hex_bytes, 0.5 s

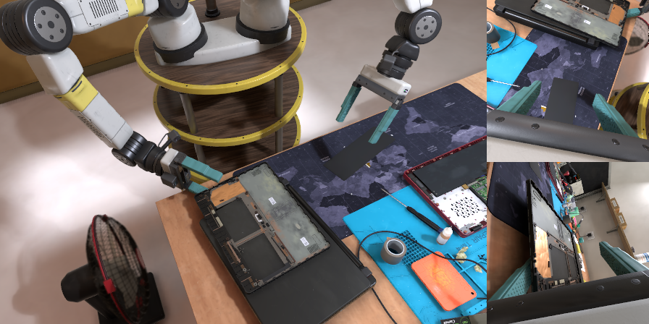R -123 706 514, 88 14 -45, 8 -99 -14, 109. L 233 652 641, -43 83 -34, -62 0 78, 93. Camera 781, -6 76 64, 100 8 0

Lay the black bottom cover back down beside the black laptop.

7FF8354D580080080001380080080080080080027A
